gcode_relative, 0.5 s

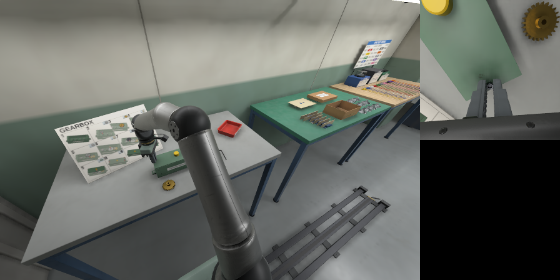R 620 133 95, 0 0 -100, -92 40 0, 9. Base. Camera 10 112 650, 70 -35 -62, -45 -90 0

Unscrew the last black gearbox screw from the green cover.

G91 G1 X0.8 Y-0.4 Z0.1 A-0.2 B0.0 C63.9 S0.0
